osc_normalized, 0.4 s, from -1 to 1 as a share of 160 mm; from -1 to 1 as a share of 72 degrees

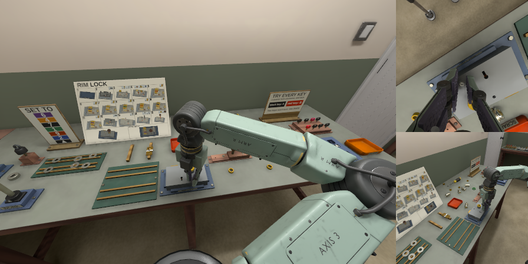R 537 -43 55, 0 0 -100, 54 84 0, 14. Base. Camera 241 -14 489, 78 -13 -61, -16 -99 0

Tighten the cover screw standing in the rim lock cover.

[-0.007, -0.037, 0.001, 0.001, -0.001, 0.708, 0.77, 0.000, 0.000, 0.000]
